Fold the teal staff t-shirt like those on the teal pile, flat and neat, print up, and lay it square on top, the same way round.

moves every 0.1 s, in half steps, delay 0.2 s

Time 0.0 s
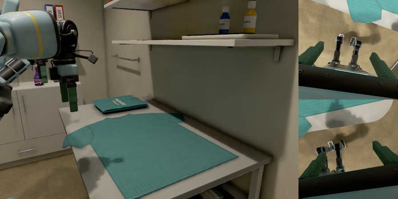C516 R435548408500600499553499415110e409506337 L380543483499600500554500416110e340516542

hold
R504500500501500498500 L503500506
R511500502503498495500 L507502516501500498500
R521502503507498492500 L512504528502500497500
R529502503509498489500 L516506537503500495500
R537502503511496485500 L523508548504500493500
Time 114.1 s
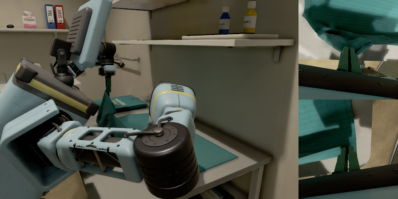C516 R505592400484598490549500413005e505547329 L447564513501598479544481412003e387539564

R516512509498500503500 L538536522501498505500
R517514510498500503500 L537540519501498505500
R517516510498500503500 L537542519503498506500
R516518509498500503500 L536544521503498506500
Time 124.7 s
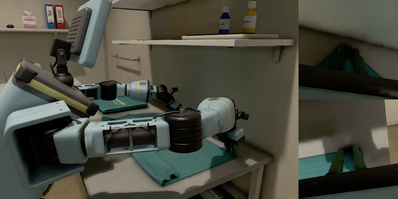C516 R585612445530594516549499413022e520556377 L550613565560573533549500413022e442566533

R497508505499500502497 L501506503501500503497
R496508507499500502500
R496508507501500503497 L499508502500500500497
hold
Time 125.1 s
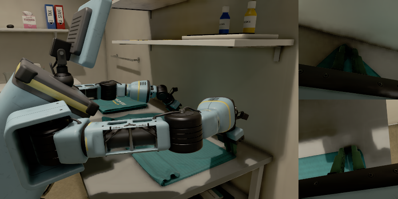C516 R585612445531594517549499413017e520556377 L550613565560573534549500413017e442566533

R496508507500500500497 L501506503499500502497
hold
R498510508501498503497 L499508502499500502497
R498510508
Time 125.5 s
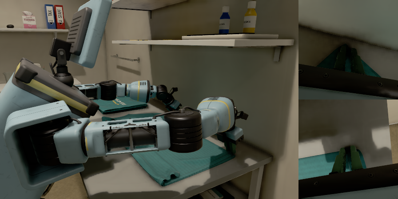C516 R585612446531594517549499413013e520556377 L550613565560573534549500413012e442566534

R496508507501500503497 L501506503500500500497
hold
R497510505500500500497
hold
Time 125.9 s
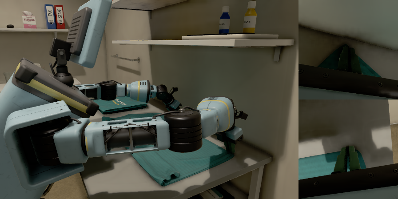C516 R585612446530594517549500413007e520556378 L550613565560573533549499413003e441566534

L501508503501498503497
hold
L499506502500500500500
R498510503501498503507 L499506502500500500507
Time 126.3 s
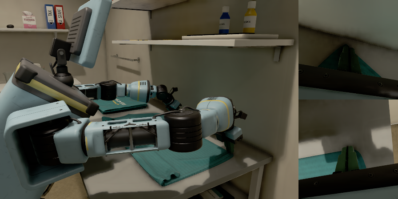C516 R584612447531594517549499413003e520556377 L550613565560573534549500413002e442566533

hold
hold
R499506502499500502504 L497500501499500502504
R497502501500500500500 L492494498
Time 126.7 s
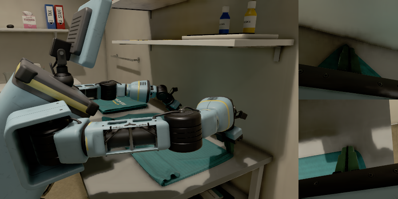C516 R584612447530594517550500413003e520556377 L550613565560573534550500413003e441566534

R495496501 L487484495
R492490498 L483472490
R490484497503500499500 L479464488e474468529
R490480494 L474460485
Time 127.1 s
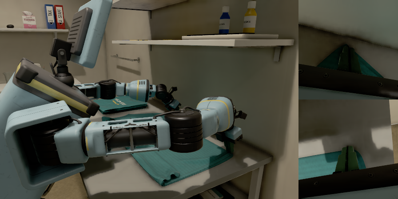C516 R584612447531594517549499413003e520556377 L548612565559573534550500413003e439565537

R489480491502500497500 L469458482501500498500
R486480492503500495500 L466460483
R486482492503500495500 L464460482
R484482491503500495500e498486476 L465458480501500498500
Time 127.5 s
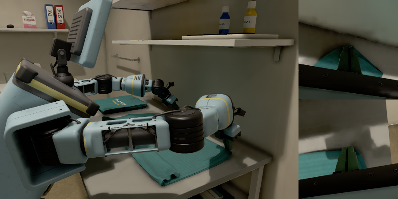C516 R582608445532593518549500413003e520554373 L542603561560573534550500413003e433558544

R483484490503500495500e495484472 L464460479
R483482490503500495500 L464462479501500498500
R484482491502500497500 L465462480
R484484491503500495500 L464464482
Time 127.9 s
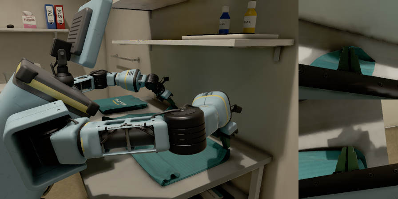C516 R578604444536591521549500413003e519551366 L534594557561571535550500413003e425552550

R484482491504500493500 L463460481500500500500
R483482490504500493500 L462460478501500498500e470474513
R483484490503500495500 L464462479e471472511
R484484491503500495500 L464462479
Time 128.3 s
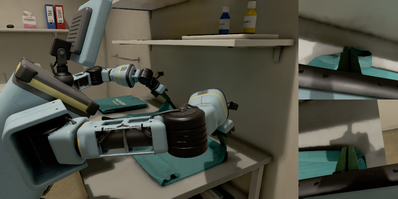C516 R574599441541588523549500413003e518549359 L525585552562571535550500413003e417546554

R485484489504500493500 L463464481
R484480491504500493500 L464458479
R483484490504500493500 L464464479500500500500
R484486491504500493500e491488476 L467466481
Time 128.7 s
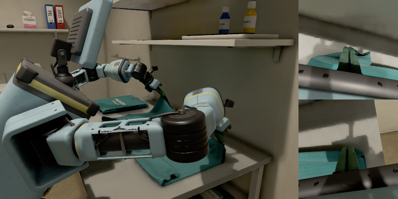C516 R571596439544586525549500413003e517549355 L518577548562570535550500413003e412543556

R489488491503500495500e492488482 L471472486
R491490492502500497500e495496485 L476476486
R491494495501500498500 L483484490500500500500
R495496497501500498500 L488486493
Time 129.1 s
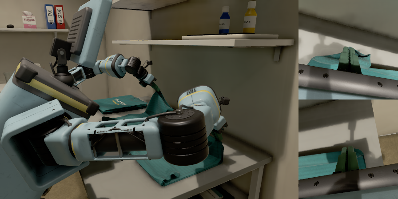C516 R568593437549583528549500413003e515547350 L511569544562570536550500413003e408539557

R497498498 L493494496
hold
hold
hold
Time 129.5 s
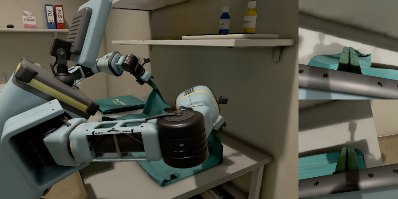C516 R566592437550582528549500413003e515547348 L508566542562570536550500413003e406537558

hold
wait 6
R498500499501500498500 L495502497
R495500497 L488504493
R491502495501500498500 L481504489499500502500
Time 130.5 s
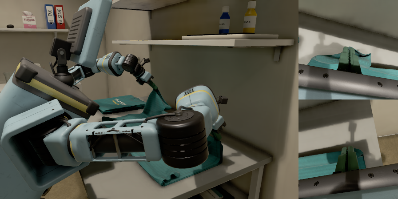C516 R566592437550582528549500413003e514547348 L508567542562570535550500413003e406538558

R488502493502500497500 L474506485
R486504492502500497500 L469510482498500503500
R484506491503500495500 L464514479498500503500e481494505
R483508490503500495500 L462518478497500505500
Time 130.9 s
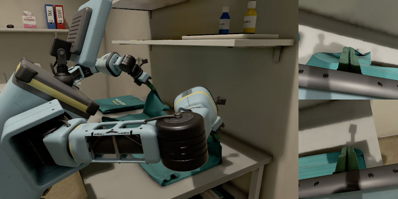C516 R565592436551581529549500413003e514548346 L504568540562570535549500413003e404538558

R481508489503500495500 L459520479497500505500
R483508490503500495500 L459524479497500505500
R483510490503500495500 L461526480497500505500
R483510490503500495500 L464530479496500507500
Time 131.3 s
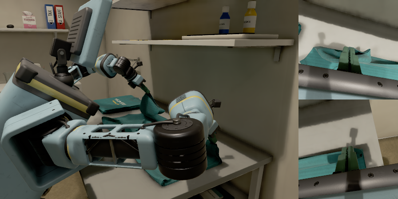C516 R561594433555578531549500413003e512549342 L496571535560573534549500413003e400538560

R483512490503498495500 L464532479496500507500
R484516491502500497500 L465536480496500507500
R485516489502500497500 L465536480496500507500e491506504
R487516490503500495500 L464538482497500505500e492506502
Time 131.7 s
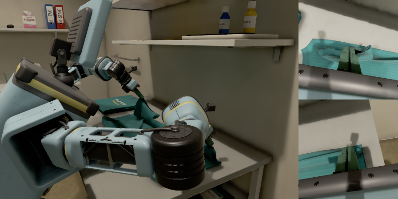C516 R557596431558575533550500413003e511551338 L487577530556576532550500413003e397540562

R485516489503500495500 L464536482497500505500e491508504
R484516491502500497500 L464538482496500507500
R484516491502500497500 L467538481495500509500
R484516491502500497500 L467538481495500509500
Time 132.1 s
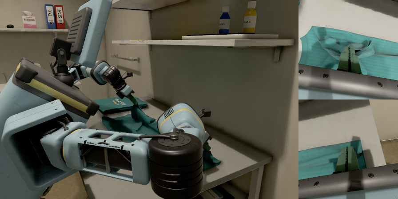C516 R554599429560572534549500413003e509554335 L479585526553579530550500413003e395542563

R484516491504500498500 L467536481495500509500
R484516491502500497500 L467536481496500507500
R484516491502500497500 L467538481496500507500
R486516492 L468538484496500507500
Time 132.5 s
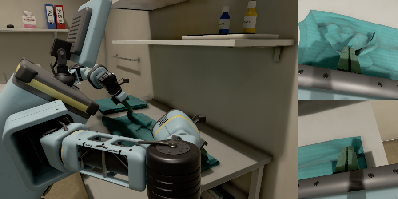C516 R551603427562570536549500413003e508556332 L472594522548583527550500413003e394545564

R486514492501500498500 L471534486496500507500e497504501
R491510492502500497500 L477530487498500508500e501504503
R492510493e495500493 L481524489497500505500e499508502
R493508496 L484518491498500503500
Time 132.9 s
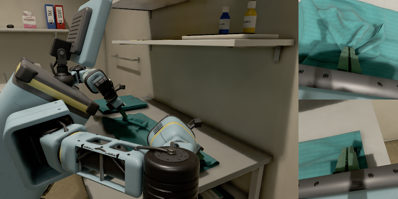C516 R548606425564568536549500413003e507558329 L465602518544586525550499413003e393547564

R495504497 L491512495498500503500
R497504498 L495508497
hold
hold
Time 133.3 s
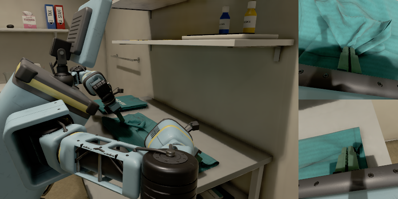C516 R546608424564567537549500413003e506558328 L462606516541588523550500413003e393549565

hold
hold
hold
L500498500
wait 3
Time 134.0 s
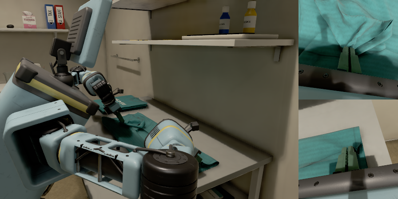C516 R546608424564567537549500413003e506559328 L461606516541588523550500413003e393549565

L497500498499500502500
R498502499 L493498496497500505500
L491498495496500507500
R497502498 L489498496494500510500
R497502498 L487498495493500512500
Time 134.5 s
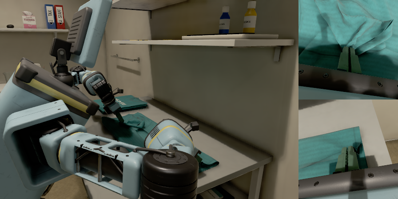C516 R546608424564567537549500413003e506559328 L461606516539589522550500413003e393549565

R497504498 L486496492494500510500
L486496492494500510500
R498502496 L487498495493500512500
R497502498 L487498495493500512500
